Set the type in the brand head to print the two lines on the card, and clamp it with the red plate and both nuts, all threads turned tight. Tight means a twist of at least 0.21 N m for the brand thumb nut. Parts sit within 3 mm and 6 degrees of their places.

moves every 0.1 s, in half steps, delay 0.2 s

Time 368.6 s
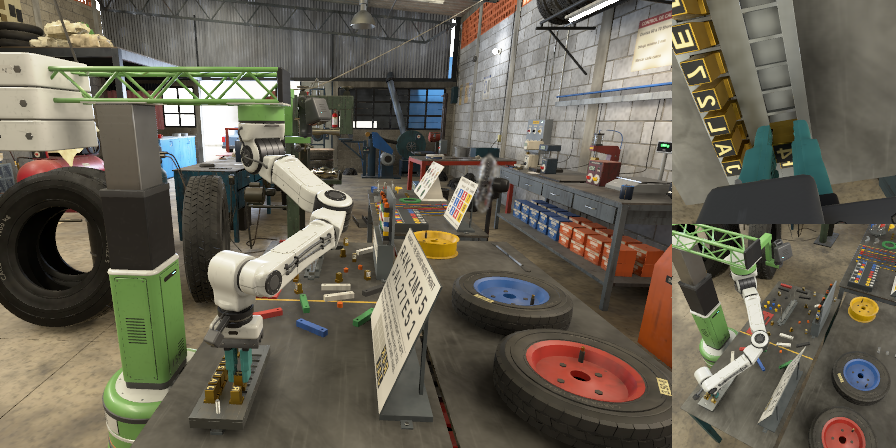C514 R452624431500600500600500495017e498549497

hold
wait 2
R497500499
R497502499
R497508499
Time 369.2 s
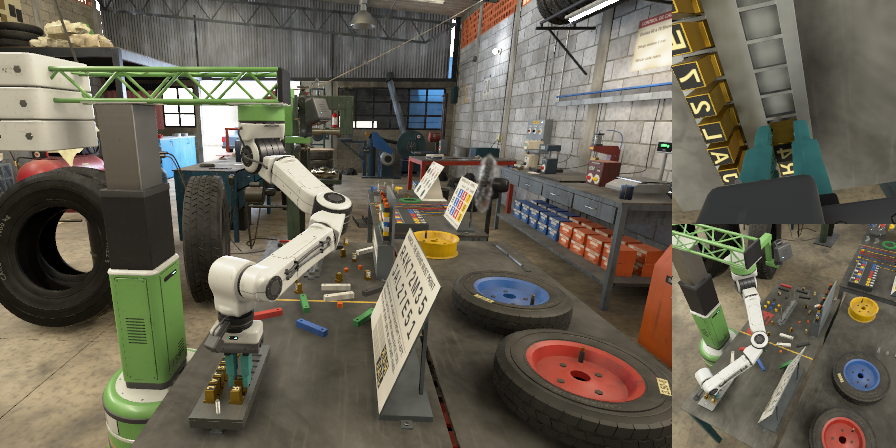C514 R452625431500600500600500495017e497550497

R498514501
hold
R500504500
hold
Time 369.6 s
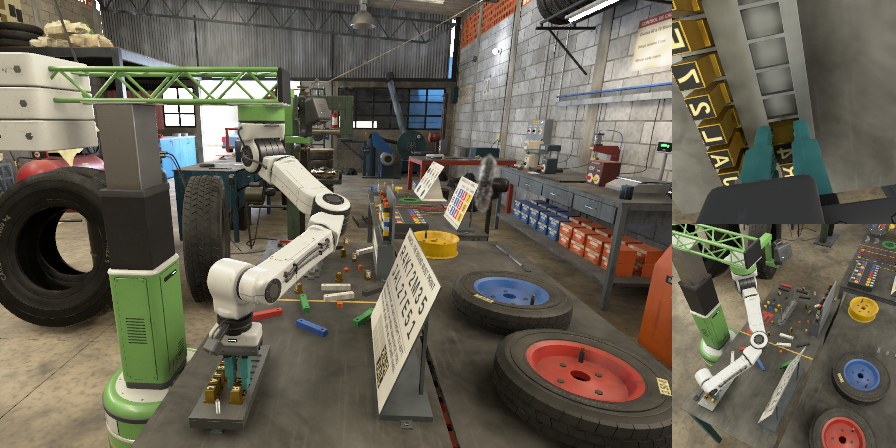C514 R451628431500600500600500495017e497551497

hold
R500502500500498500510
R500502500500498500509
hold
hold
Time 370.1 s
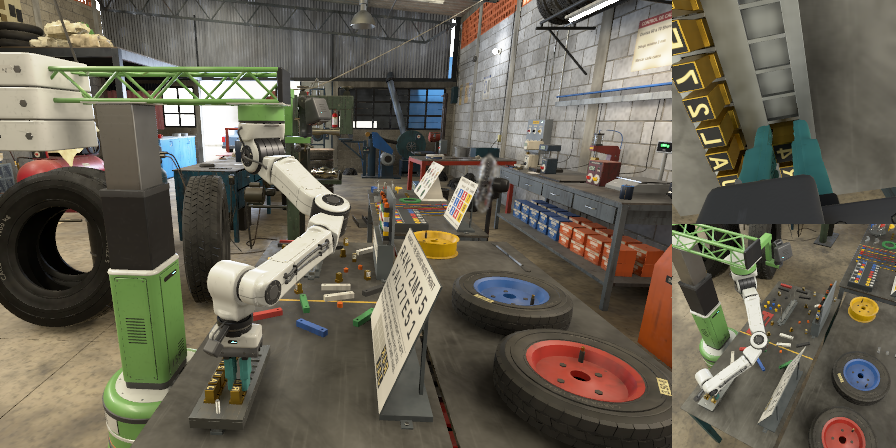C514 R451628431500600500600500496017e497551497

hold
hold
R500492500
R500480500
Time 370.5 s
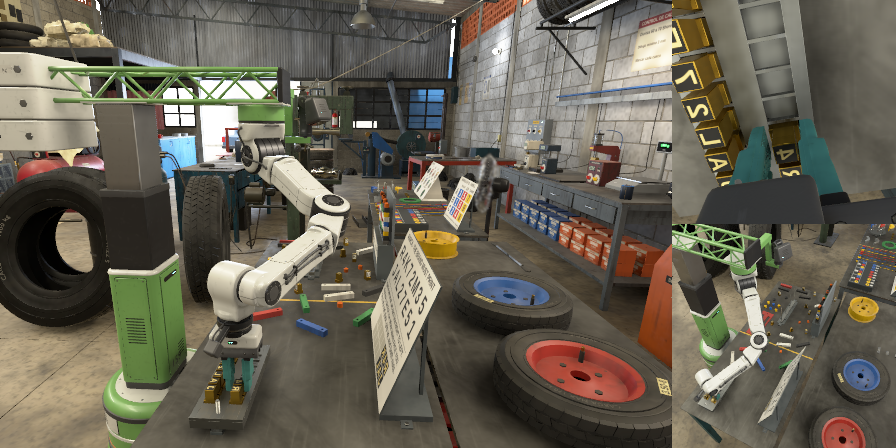C514 R451628431500600500600500496026e497551497

R502462504500498500506
R504442509500494500500
R511432523500482500500e537462515
R523438547500468500500e549472532
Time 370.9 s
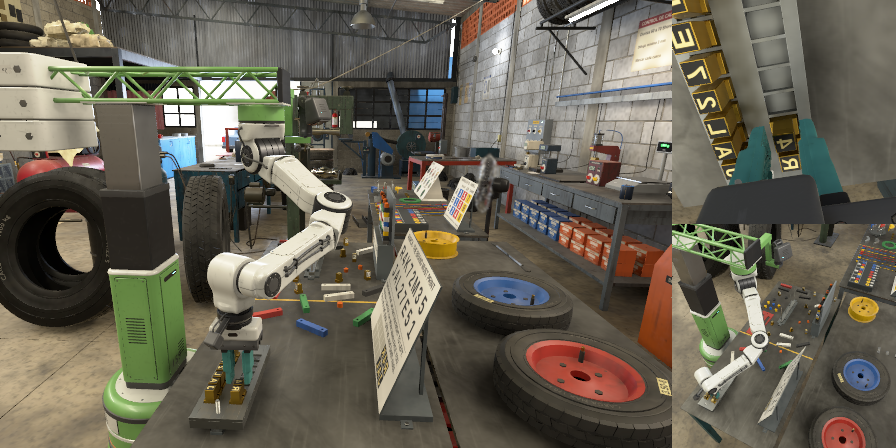C514 R452620432500600500600500498026e499548498

R536450574500454500500e563488556
R546458598500442500500e573494576
R554462614500434500500e577498594
R555464620502430499500e570504602
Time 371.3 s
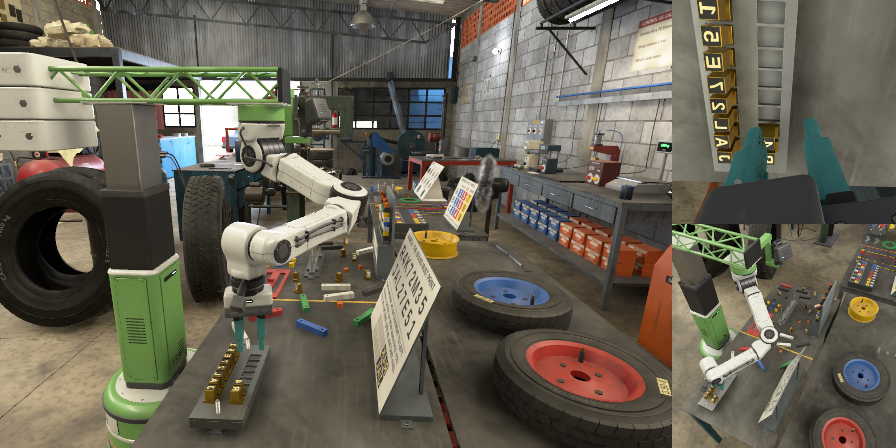C514 R459609446500600499595500530032e512544509

R555464620503428501500e562504608
R552464619501426502500e553502612
R550464620500426500500e548502619
R551464622502426499500e536504623
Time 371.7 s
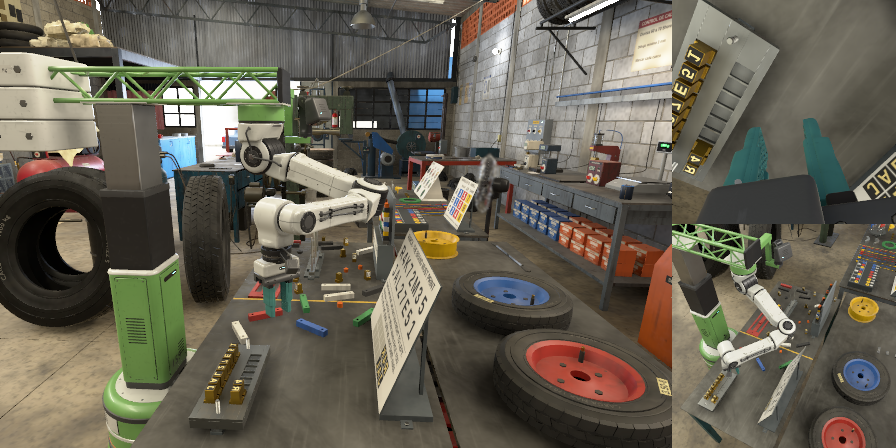C514 R470601472500600499567501574032e526545533

R548466619503428501500e530498628
R545466614503432501500e526470625
R543466615502432499500e520458631
R543466619502428499500e504472645
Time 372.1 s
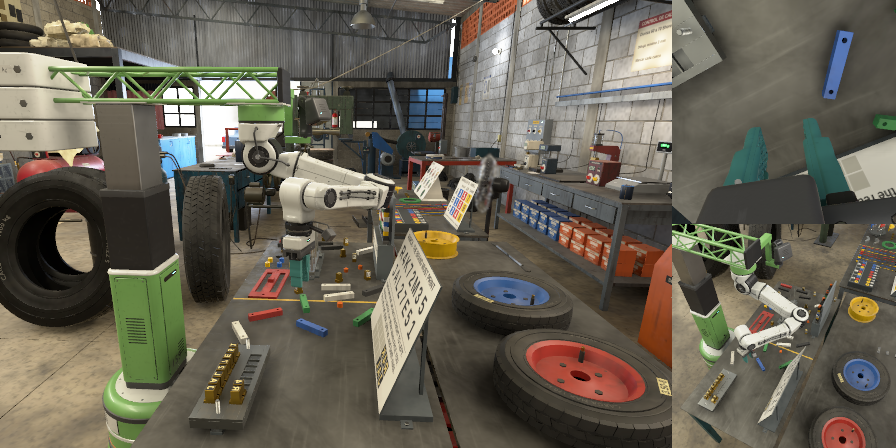C514 R480593497500600499521501598032e533543560

R543472624501426502500e482490663
R542480622501426502500e470464671
R542498622501426502500e449460677
R541514625502428499500
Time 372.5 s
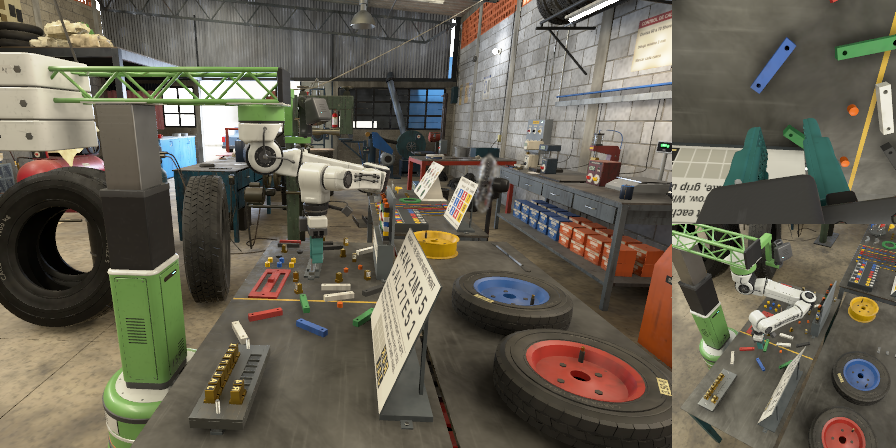C514 R489587523500600499468501595032e531536594

R539526624502428499500
R537532620500428500500
R536532618500430500500
R535532621500430500500
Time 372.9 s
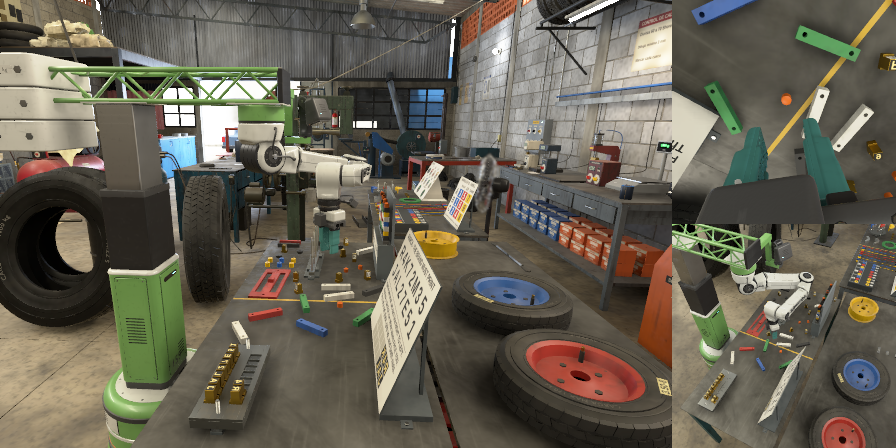C514 R498592549500600499424501564032e509536631

R532532620500430500500
R531532618503432501500e361496571
R529532617503432501500e371498550
R529532622500430500500e369516533
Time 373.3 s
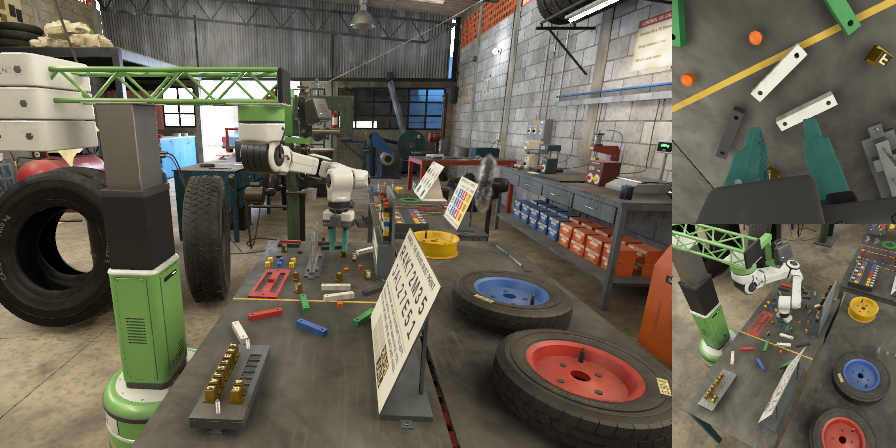C514 R505599575500600500402500518032e476537652

R530532625499428498500e376524521
R529534626502428499500e398522510
R527534627502428499500
R527534627500428500500
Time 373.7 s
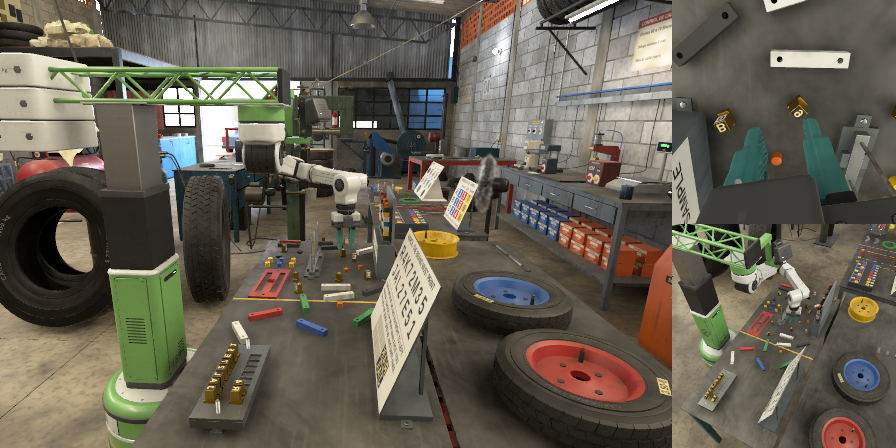C514 R511607601500600500406500465032e451541657

R526534625500428500500
R524534626502428499500
R523532624502430499500e479516494
R521530619502432499500e491514495
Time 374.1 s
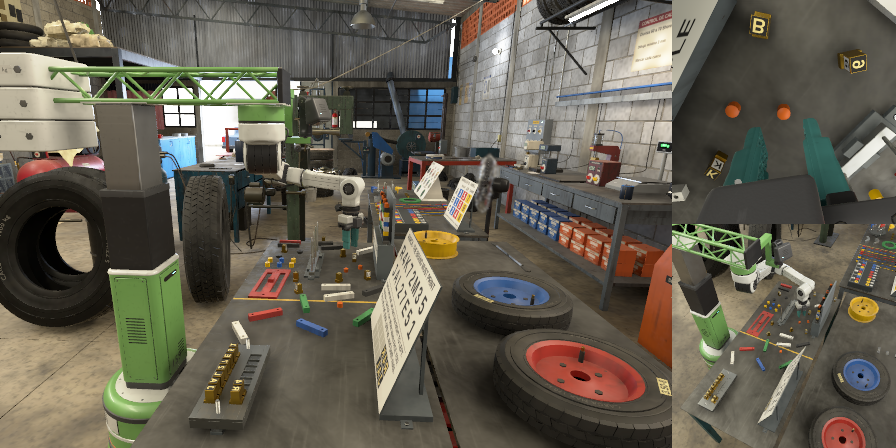C514 R517614629500600500438500422032e439546656

R518532609502438499500e502518495
R516536597500444500500e508520494
R514534573500458500500
R510528542502476499500
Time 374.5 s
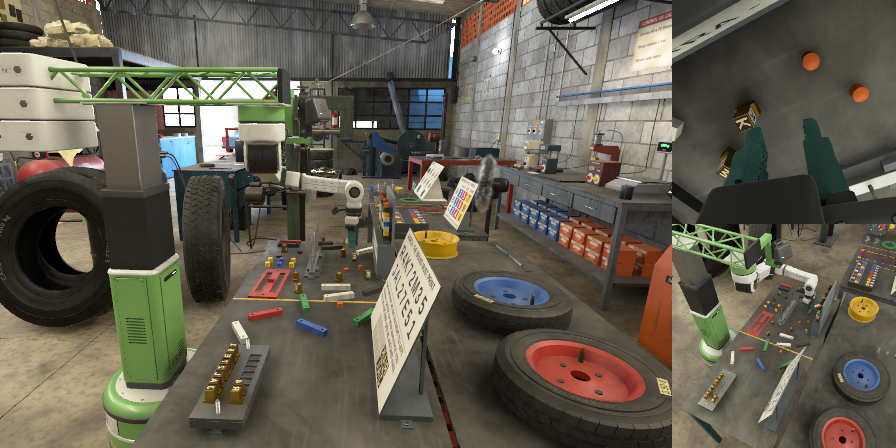C514 R520622653500600499480499402032e439550655

R506518517502490499500
hold
R502500499
hold
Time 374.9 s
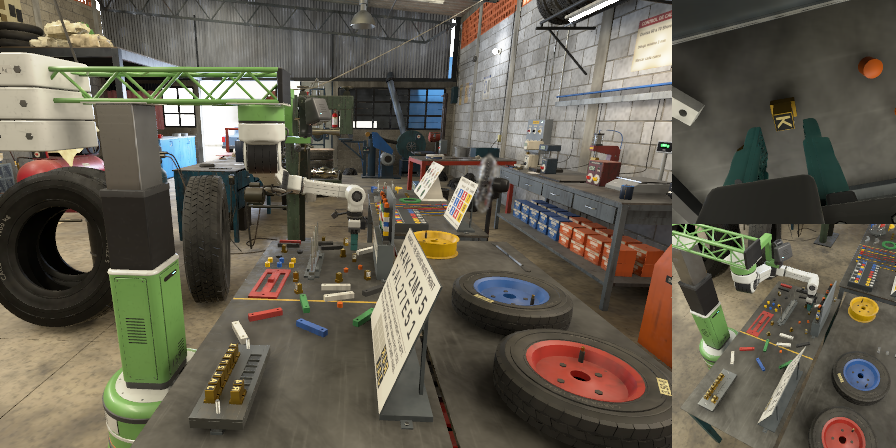C514 R521626659500600500492500400032e440552654

hold
R500516500
R497534499500502500500
R499538498
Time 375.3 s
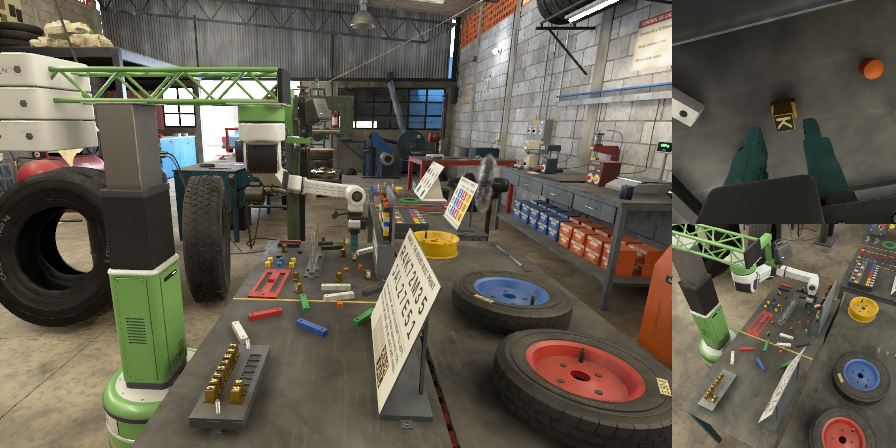C514 R521627659500600500492500400032e440552654

R500530500500502500468
R500522500
R500514500
hold
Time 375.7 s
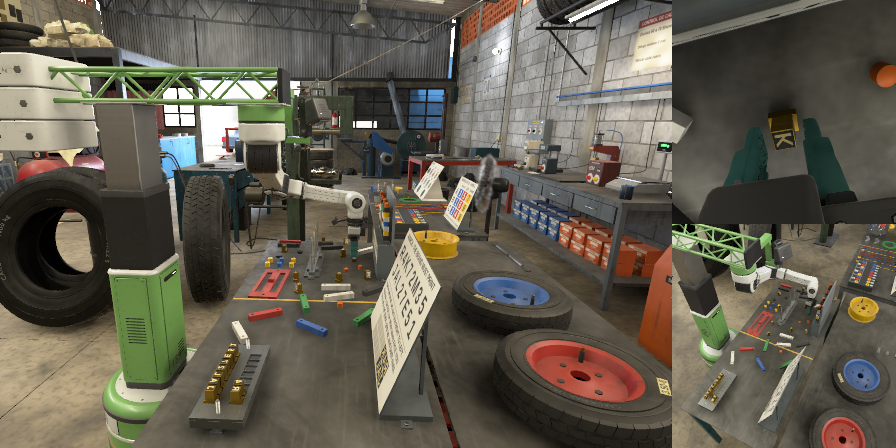C514 R521634659500600500490500401032e441556652

hold
hold
hold
hold
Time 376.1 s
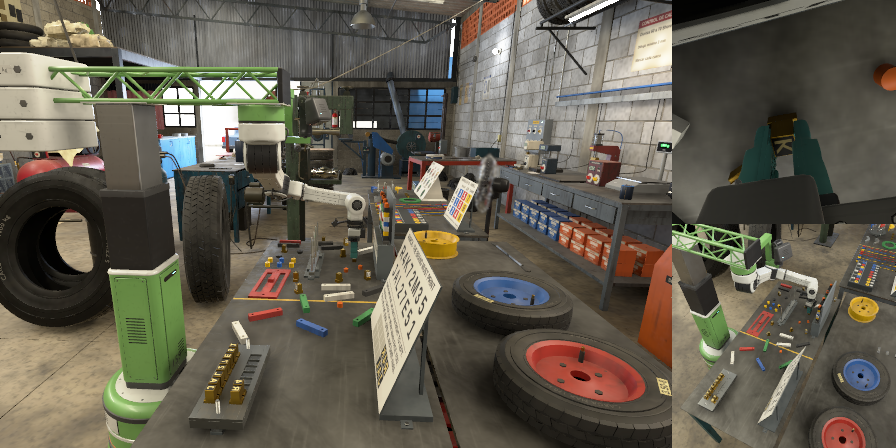C514 R521635659500600500490500401017e441557652

hold
R500486500
R499472498
R496454491
R491442478500504500500e486470512
R485450452500510500500e478474509
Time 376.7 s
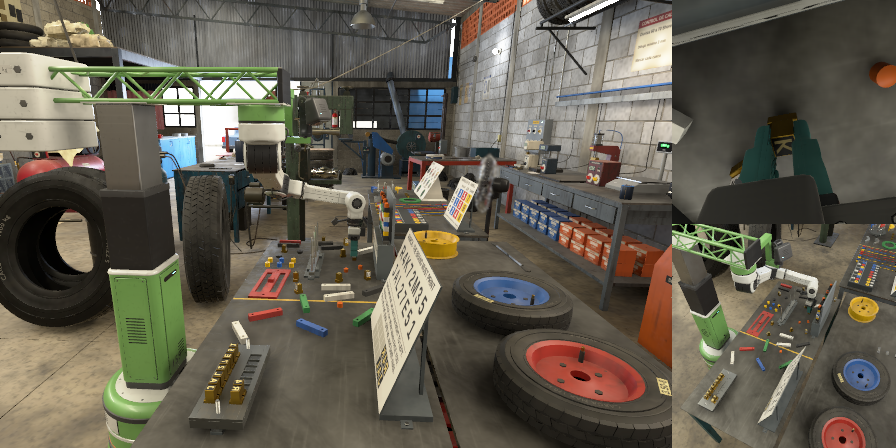C514 R521631658500600500490500401017e440554653

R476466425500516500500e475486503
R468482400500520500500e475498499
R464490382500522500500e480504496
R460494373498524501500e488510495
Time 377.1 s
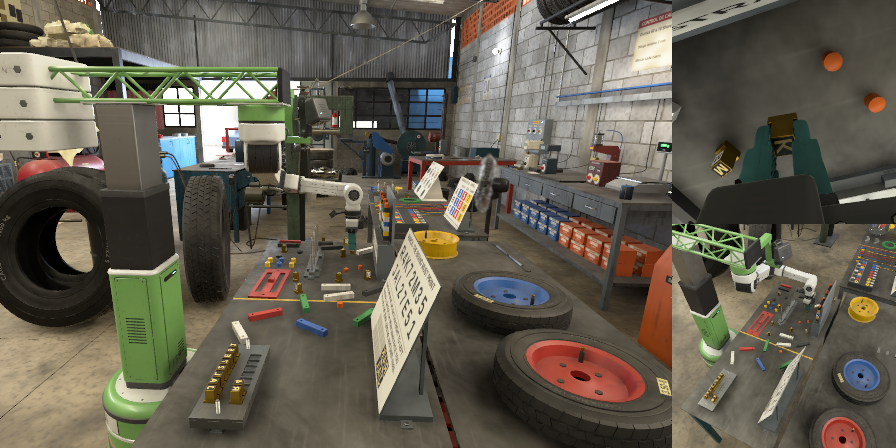C514 R517622646501600501481501402017e435551654

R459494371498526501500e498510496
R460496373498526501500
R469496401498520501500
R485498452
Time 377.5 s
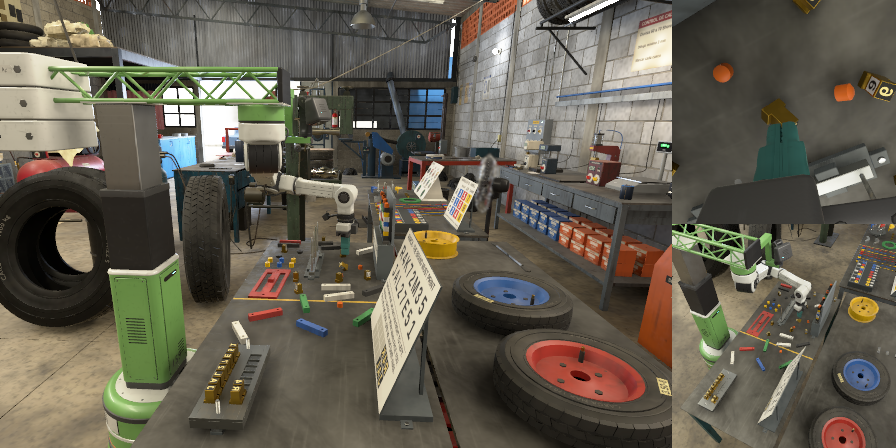C514 R509621619501600500464501407000e434553653

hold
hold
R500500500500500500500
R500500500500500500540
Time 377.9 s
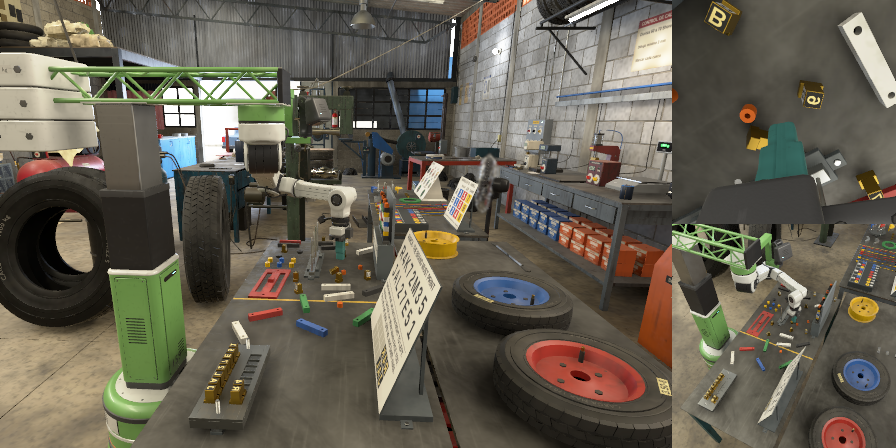C514 R506620610500600500458500409000e435554653

R498500501500510500540
R497502504500526500540
R495504507500548500540
R493504512500566500540
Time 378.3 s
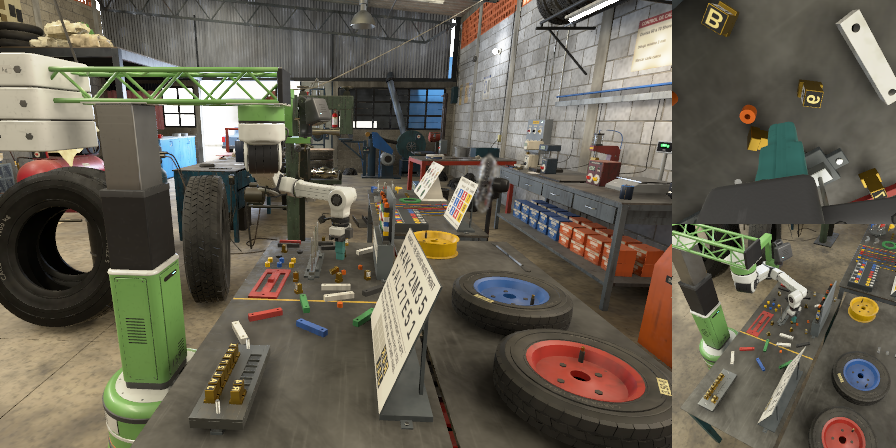C514 R505621610500600500450500413000e435553653

R490506516500580500540
R488506517500586500532
R487508515500592500500
R488508517500598500500
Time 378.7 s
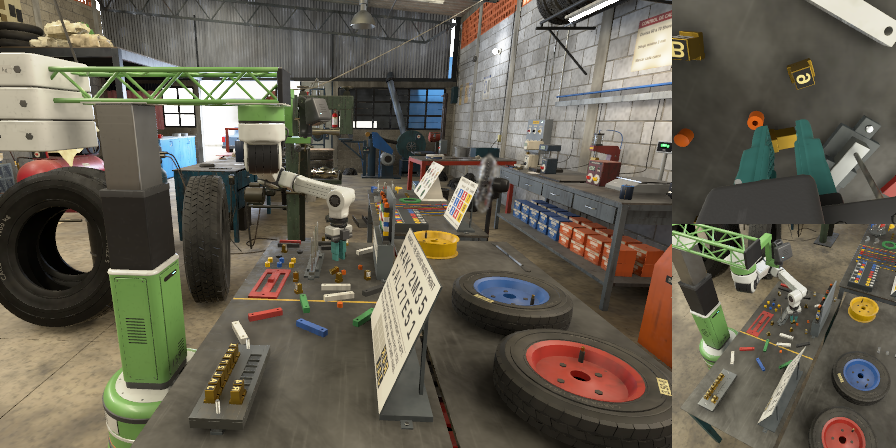C514 R503622613500600500412500453030e435544656

R488508517500602500500
R488508517500602500500
R488508517500598500500
R488508517500592500500
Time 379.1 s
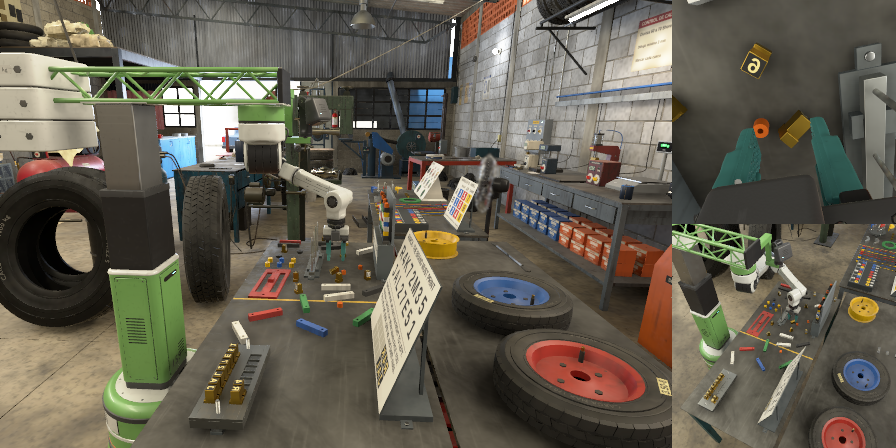C514 R501624617500600500403500525044e437534659

R489510514500582500500
R493512512500572500500
R495514509500552500500
R495514504500532500500
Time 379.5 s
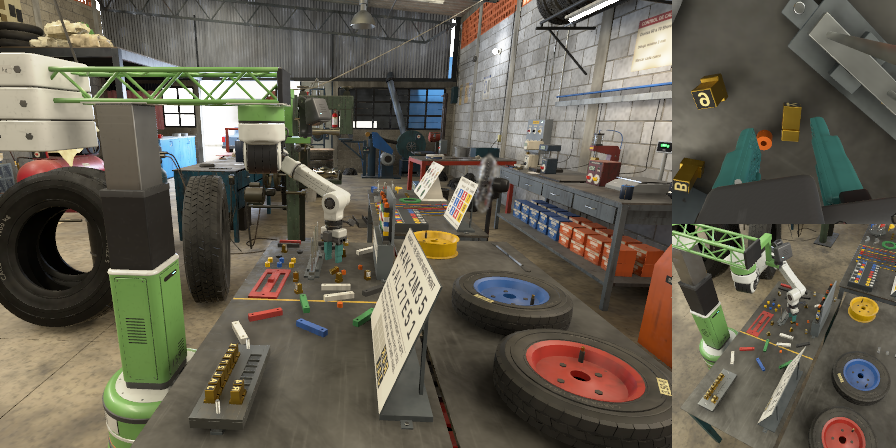C514 R499626620500600500436500577044e439527660

R496510502500514500500
hold
R500500500500500500500
hold
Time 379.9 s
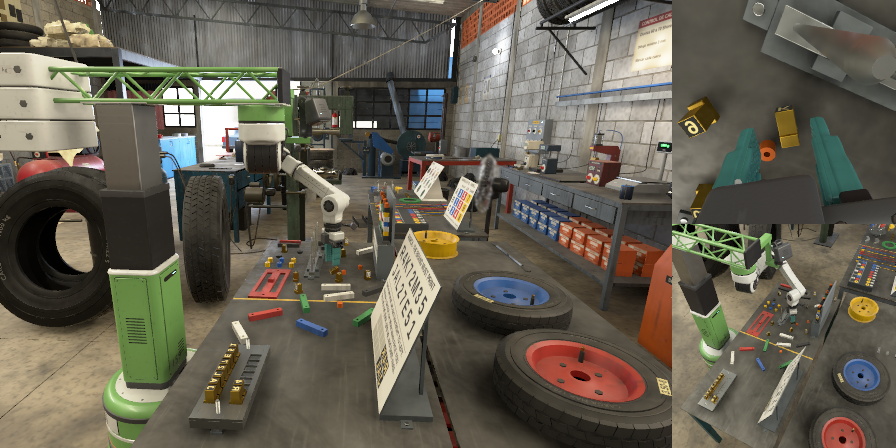C514 R498628621500600500448500585044e439527660

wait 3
R498498501
hold
hold
R500500500
hold
R500500500500496500500
R503500501500484500500
R504498503500468500500
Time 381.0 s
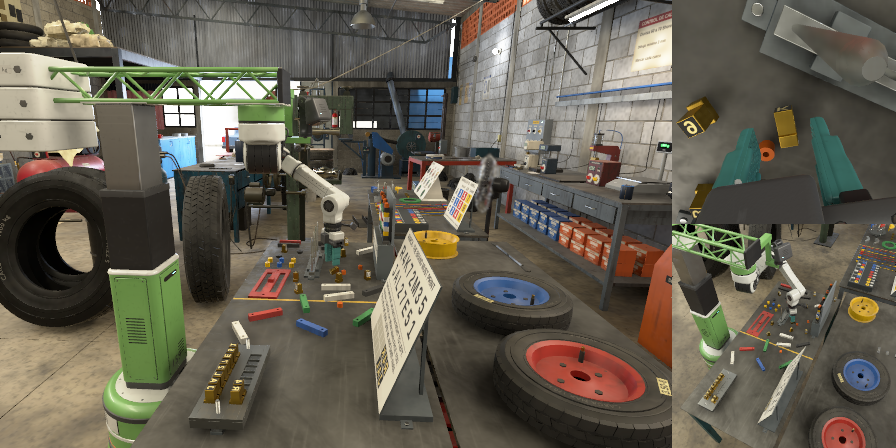C514 R498628621500600500447500585044e439527660

R506498504501448497500
R509498505502428499500
R509498505500416500500
R510496506500408500500
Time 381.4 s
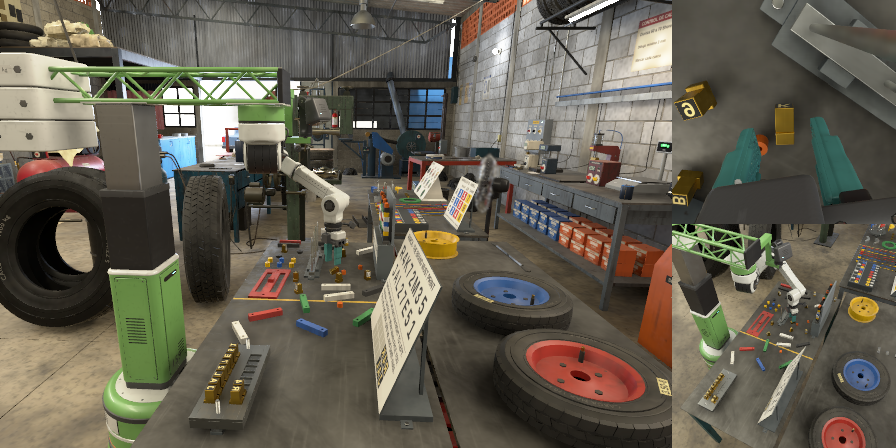C514 R499628621500600500425500566044e437531659

R510496506500406500500
R510498506500406500500
R510498506500410500500
R509496505500412500500
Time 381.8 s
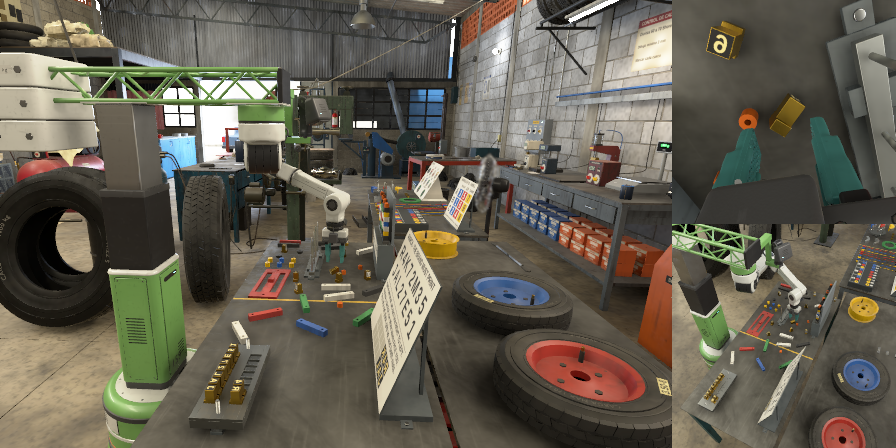C514 R501628623500600500400500504044e432539657

R509496505500410500500e490534489
R510498506500408500500e495532489
R510498506500412500500
R510498506500412500500
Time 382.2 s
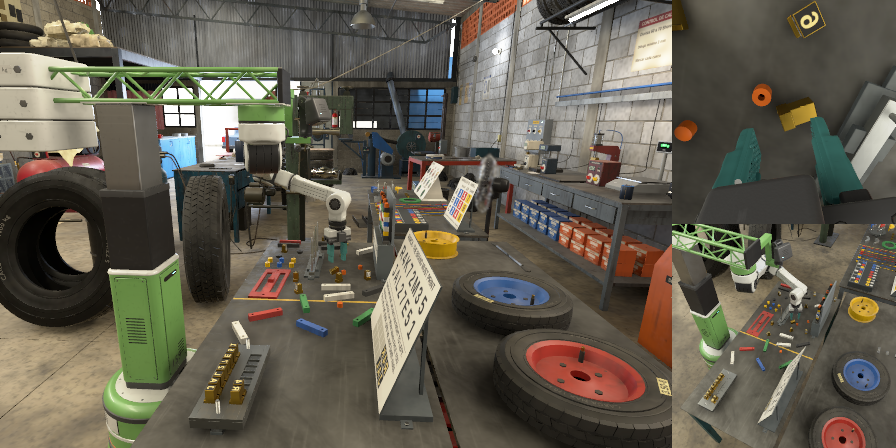C514 R503627624500600500420500441044e430547655

R510496506500410500500
R512498505500408500500
R510498506502406499500
R509498505500410500500
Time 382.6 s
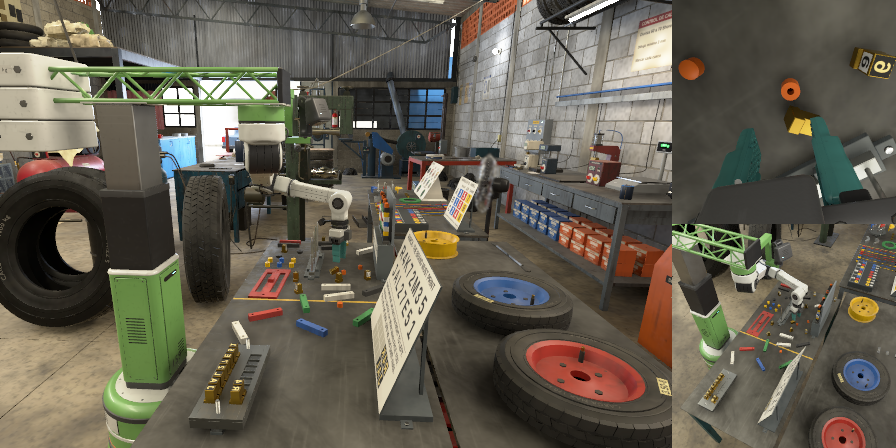C514 R506626625500600500474500404044e428555651

R509502505500422500500
R506508504500440500500
R504510503500462500500
R503510501500480500500
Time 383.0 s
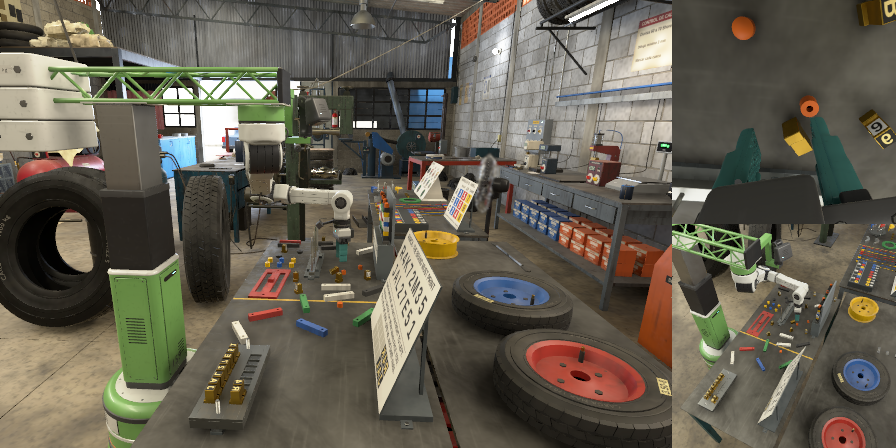C514 R508627626500600500535500406044e428564647

hold
hold
R500498500500500500500
hold
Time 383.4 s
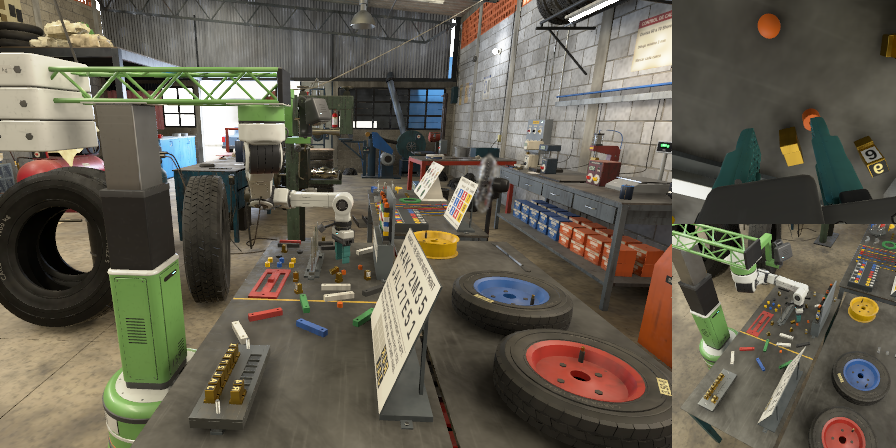C514 R508628627500600500547500412044e428566646

R499498498500504500500
R496496497500516500500
R496492497500534500500e501474515
R495492498500554500500
R491492495500570500500
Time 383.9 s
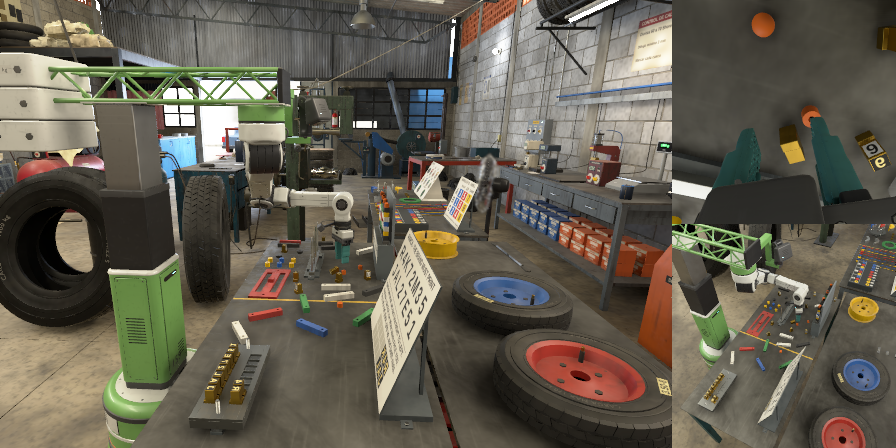C514 R508628626500600500536500407044e428563647

R490494494500584500500
R490498494500592500500
R490500494500594500500
R488498493500592500500
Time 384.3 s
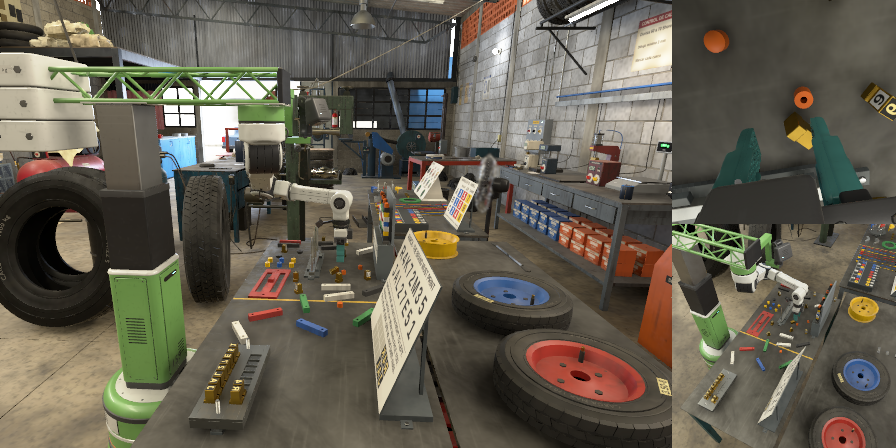C514 R506627625500600500477500403044e428555652

R490498494500588500500
R490498494500586500500e512454516
R490498494500590500500
R490498494500592500500
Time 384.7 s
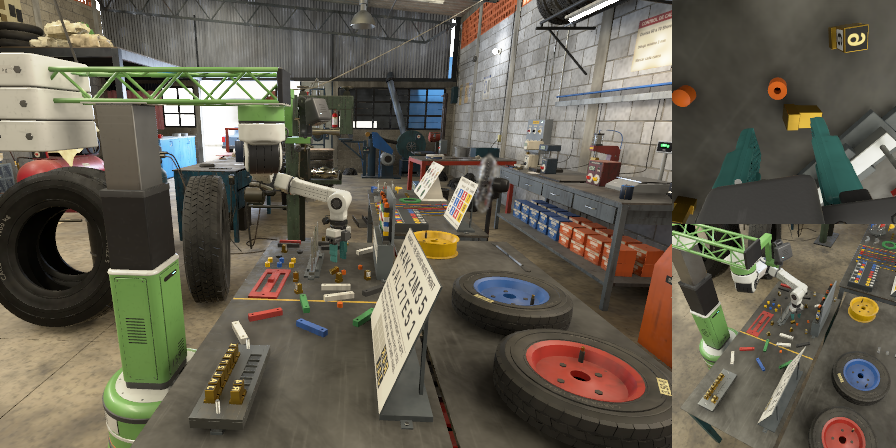C514 R504626624500600500422500438044e430546655

R490498494500588500500
R490498494500586500500
R488498495500590500500
R490498494500594500500
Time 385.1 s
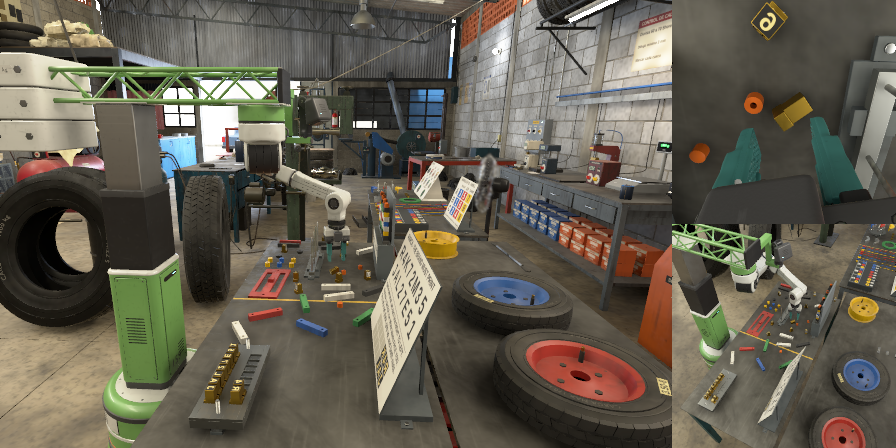C514 R501626623500600500400500499044e433537658

R490498494500594500500
R490500494500588500500
R490504494500576500500
R491508495500560500500
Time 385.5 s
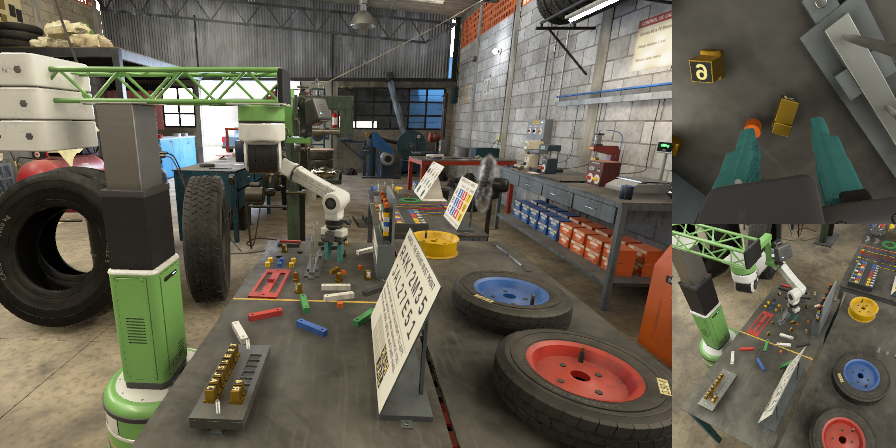C514 R499626621500600500422500563044e436529659

R496510497500538500500
R497510499500520500500
R500506500500508500500
hold
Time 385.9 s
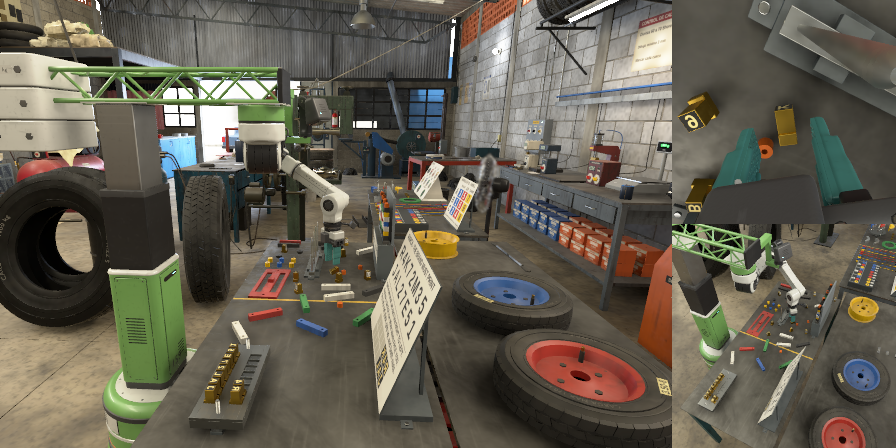C514 R498628621500600500446500584044e439527660

hold
R512496507500502500500
R526494516500504500500
R537494522500506500500
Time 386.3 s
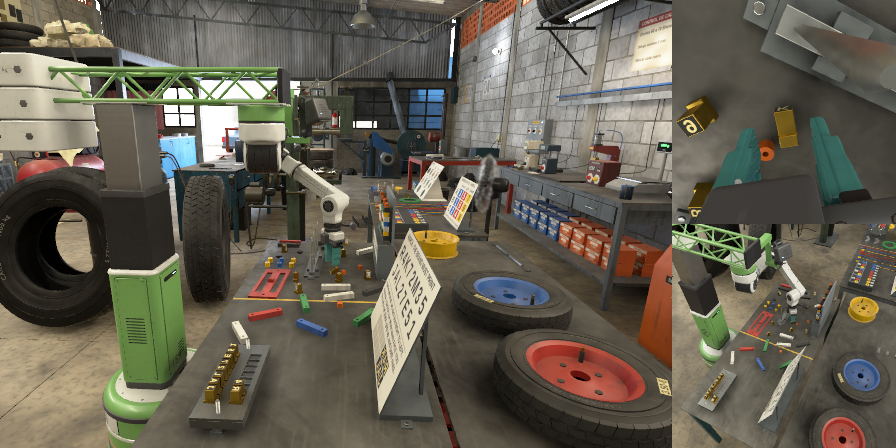C514 R499628621500600500447500585044e439527660

R540498523500506500500
R532502520500504500500
R520504513500504500500
R510502506
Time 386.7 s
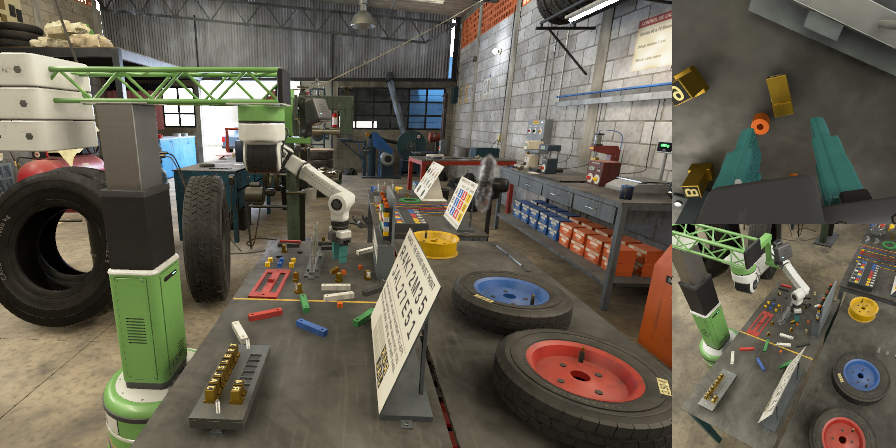C514 R507628626500600500450500587044e444527660

hold
R500500500
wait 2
R489502492500498500500
R475506486500496500500
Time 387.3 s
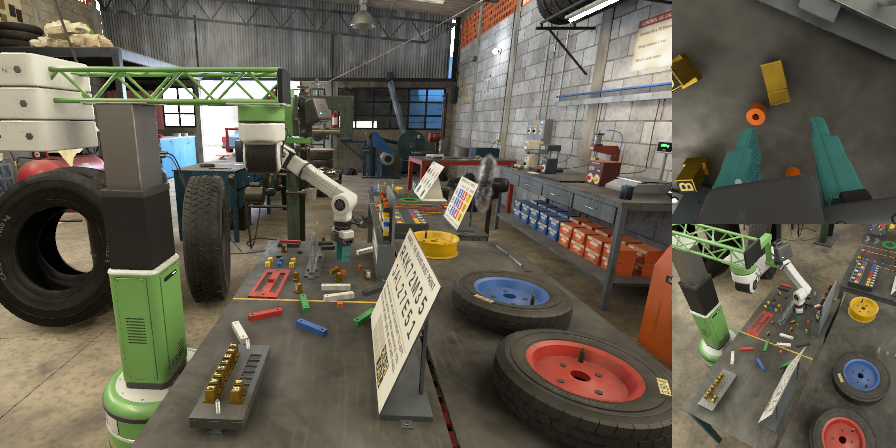C514 R508628627500600500451500587044e445527660

R463514478500494500500
R457520476500494500500
R465528479500496500500
R478532486
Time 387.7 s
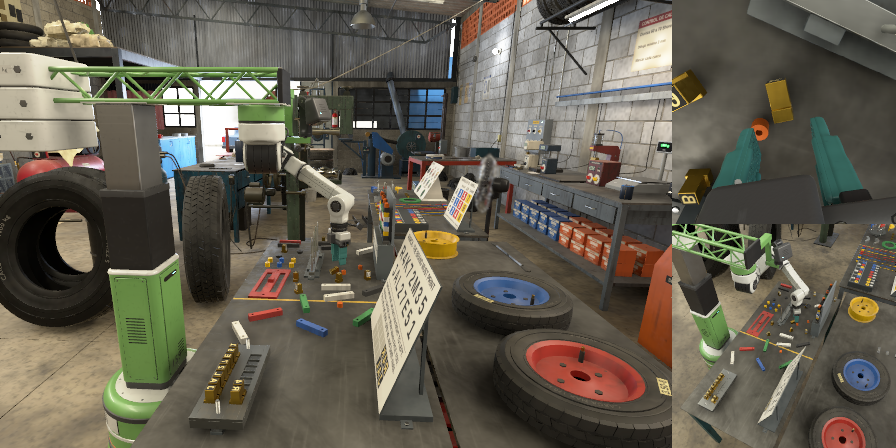C514 R502631623500600500449500586044e441529659

R490532494500498500500
R497528499
R500520500
R500512500
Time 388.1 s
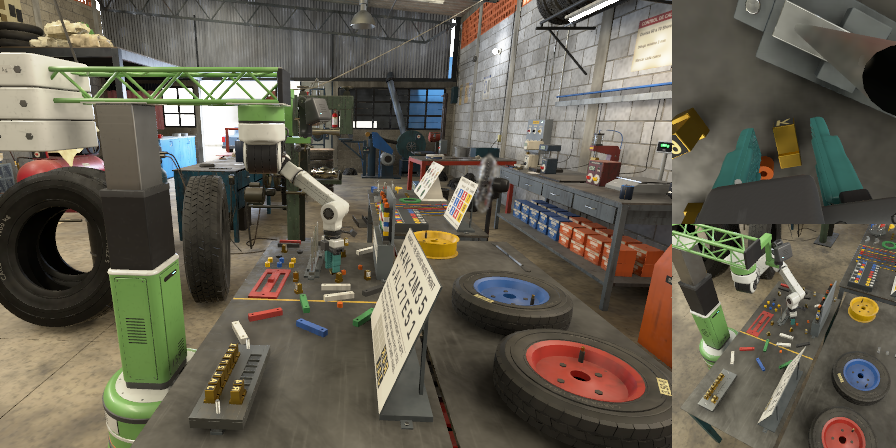C514 R498637621500600500447500585044e440534659

hold
hold
R500500500500500500460
R500500500500500500460
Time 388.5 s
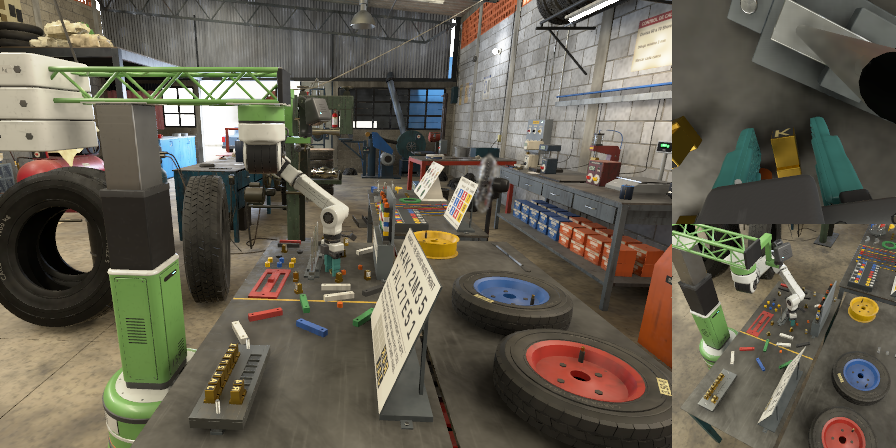C514 R498640621500600500447500585044e440535659

R500500500500500500460
hold
R500498500500500500464
hold
hold
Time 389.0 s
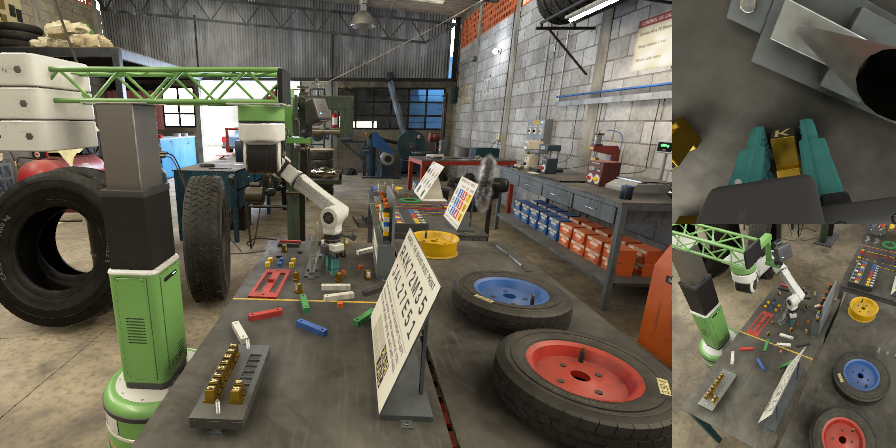C514 R498640621500600500447500585018e440535659

R499500498
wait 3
R500488500
R500472500
R502450495
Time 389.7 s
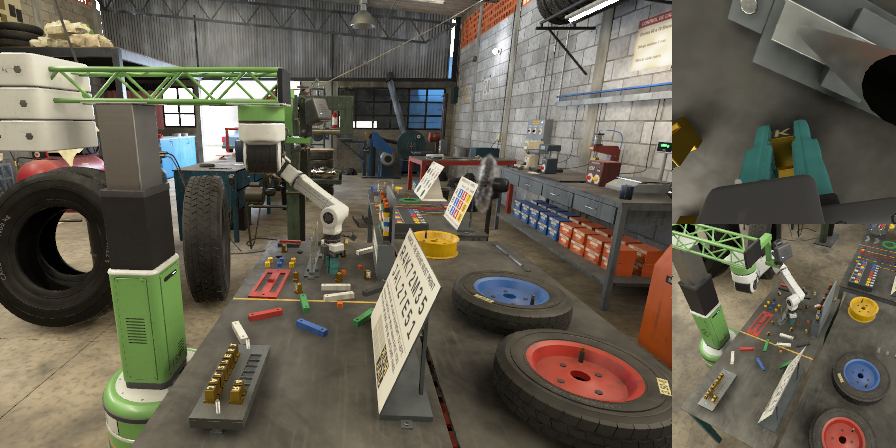C514 R498639621500600500447500585018e440535659

R504436485500498500500
R505436464500496500500
R508446438500494500500
R510460408500490500500
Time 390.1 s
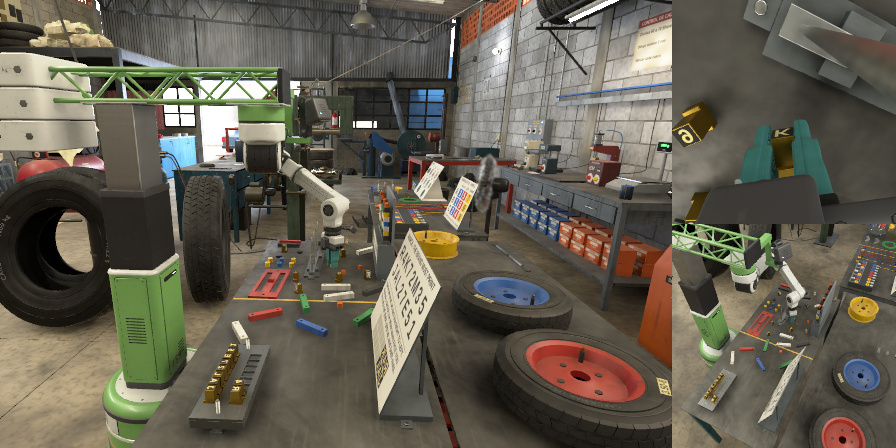C514 R499628619500600500446500584018e441527660

R511472387500486500500
R511484377500484500500
R509492373500484500500
R506498372500482500500
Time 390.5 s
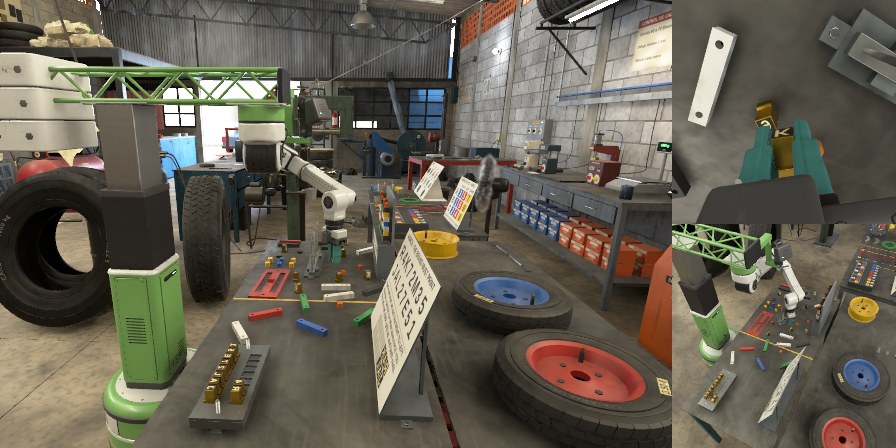C514 R501621598500600500439500579018e456533658

R505498375500482500500
R502498381498482501500
R498500387498484501500
R495500385500484500500
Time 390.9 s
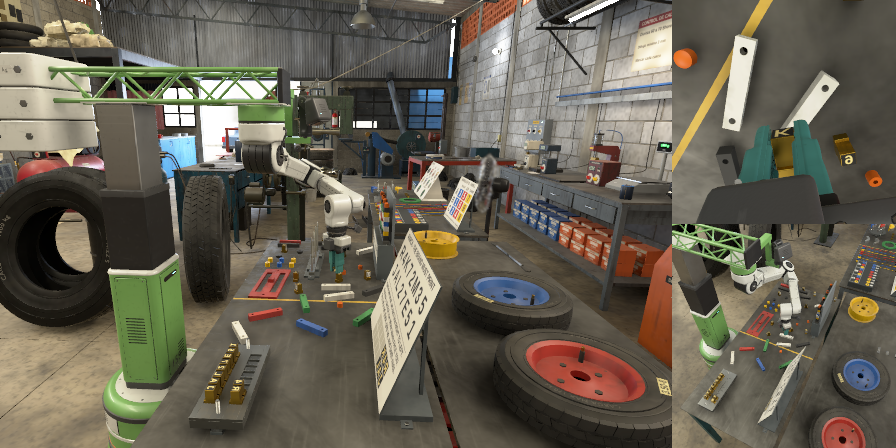C514 R502620571500600500430500571018e480550647

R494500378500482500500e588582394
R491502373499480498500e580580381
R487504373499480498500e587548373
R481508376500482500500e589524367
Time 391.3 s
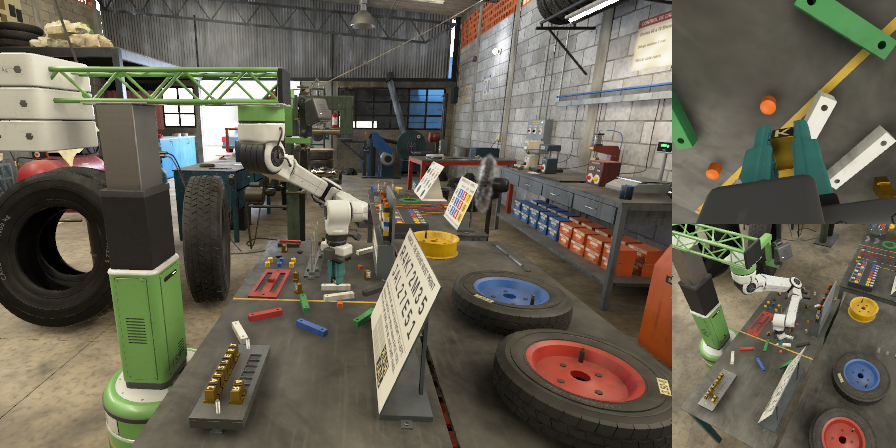C514 R501620546499600500421500561018e499567625

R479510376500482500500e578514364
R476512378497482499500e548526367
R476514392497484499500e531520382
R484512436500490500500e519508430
